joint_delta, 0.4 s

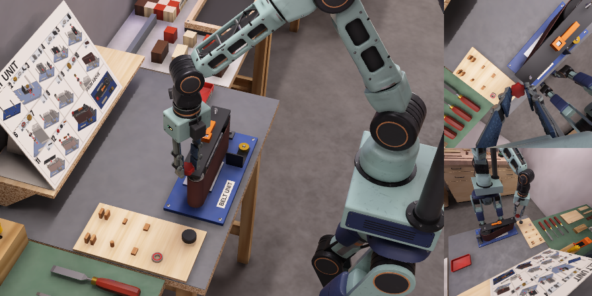R joints 8 29 33 103 -20 54 -114, 488 148 184, 0 0 -100, -54 -84 0, 34. Torso joints 404. Base. Camera 96 1234 1400, 19 -68 -71, -95 -30 3

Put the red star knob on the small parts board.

R393531414468527476841488 B500500500
